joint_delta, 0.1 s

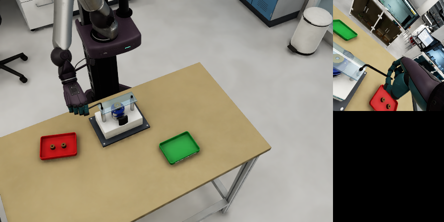R joints 64 25 32 104 42 22 -78, 532 -244 181, 16 -5 -99, 98 7 16, 0, tips 18 38 106, 20 52 107, 7 45 62, -10 43 56, -22 41 51. Torso joints 672. Base. Camera 1347 -325 1255, -52 29 -80, 43 90 5

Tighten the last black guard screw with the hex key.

R457446455560515415597501t502511494i502488492r500500500l501499501 B500500500
